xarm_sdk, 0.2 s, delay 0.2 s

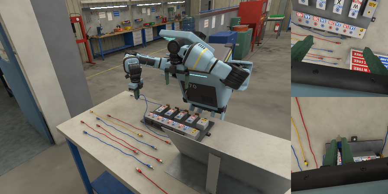R 446 -288 157, -4 -9 -100, -99 -16 5, 11. L 432 23 307, 0 0 -100, 0 100 0, 110. Base. Camera 1187 481 686, -65 -61 -45, -64 76 -10
right.set_servo_cartesian([446.0, -288.1, 156.7, 177.0, -4.5, -80.5])
right.set_gripper_position(82)
left.set_servo_cartesian([432.0, 23.5, 307.4, -179.9, 0.2, 180.0])
left.set_gripper_position(850)
base.move(0.0, 0.0, 0.0)

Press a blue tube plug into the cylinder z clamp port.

right.set_servo_cartesian([411.0, -215.6, 147.7, 178.1, 13.5, -78.0])
right.set_gripper_position(0)
left.set_servo_cartesian([431.8, 23.4, 307.4, -179.9, 0.2, 180.0])
